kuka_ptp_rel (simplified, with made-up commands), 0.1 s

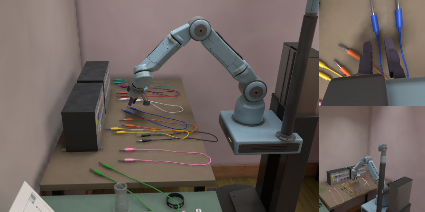R joints 1 39 3 97 -46 34 62, 660 -46 69, 32 -27 -91, -63 -78 1, 20. Torso joints 510. Base. Camera 621 1431 748, -6 -90 -43, -100 7 1

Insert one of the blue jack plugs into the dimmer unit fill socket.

PTP_REL {A1 0.04, A2 1.30, A3 -0.26, A4 -0.82, A5 -0.02, A6 -0.61, A7 0.24}
